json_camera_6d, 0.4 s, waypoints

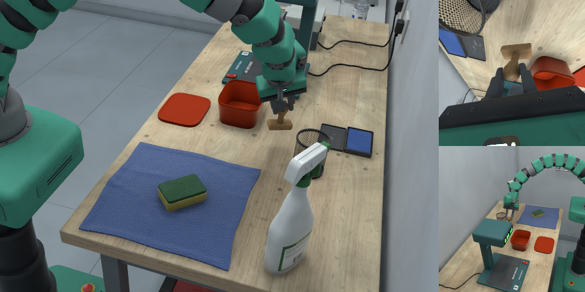R 159 -98 1185, 16 48 86, -97 23 5, 30. Camera 747, 6 -80 -60
{"arm": {"position": [0.159, -0.098, 1.185], "rotation": [0.172, 0.849, -0.499, -0.972, 0.227, 0.052], "gripper": 0.030}}

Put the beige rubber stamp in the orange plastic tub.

{"arm": {"position": [0.135, -0.156, 1.205], "rotation": [-0.020, 0.930, -0.368, -0.980, 0.055, 0.192], "gripper": 0.026}}
